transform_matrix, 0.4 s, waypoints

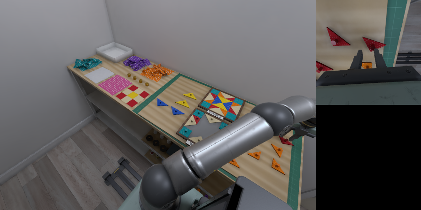R -324 -604 877, 0 1 -100, -100 -5 0, 30. Base. Camera -18 87 1487, 43 -54 -72, -79 -62 0
matrix: 0.053 -0.999 0.003 -0.324 -0.999 -0.053 0.007 -0.604 -0.007 -0.003 -1.000 0.877; gripper: 0.030
base: 0.000 0.000 0.000

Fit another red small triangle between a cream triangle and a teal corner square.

matrix: 0.053 -0.999 -0.002 -0.337 -0.999 -0.053 0.001 -0.611 -0.001 0.002 -1.000 0.871
